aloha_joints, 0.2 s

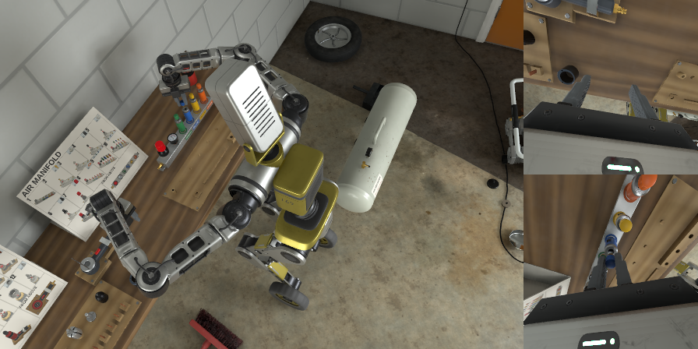R joints 97 29 -82 74 -87 102 -81, 530 -165 958, 0 0 -100, -81 -59 0, 16. L joints 122 73 -110 104 101 -98 30, 399 375 958, 0 0 -100, 0 -100 0, 70. Torso joints 316. Base. Camera -395 591 2234, 32 -40 -86, -88 -46 -12
[2.128, 1.271, -1.914, 1.812, 1.770, -1.719, 0.527, 0.63, 1.694, 0.510, -1.440, 1.283, -1.521, 1.783, -1.414, 0.15, 0.316, 0.000, 0.000, 0.000]

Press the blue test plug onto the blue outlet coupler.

[2.128, 1.271, -1.914, 1.812, 1.770, -1.718, 0.527, 0.63, 1.672, 0.520, -1.446, 1.301, -1.533, 1.761, -1.409, 0.00, 0.316, 0.000, 0.000, 0.000]
